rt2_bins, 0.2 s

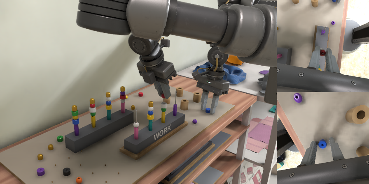R 381 -28 28, 2 13 -99, 98 -18 0, 33. L 421 208 157, -5 -42 -91, -100 10 0, 15. Base. Camera -70 906 521, 60 -70 -39, -76 -65 0

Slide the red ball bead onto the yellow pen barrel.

0 128 128 128 128 128 128 179 128 128 121 128 128 128 232 128 128 128
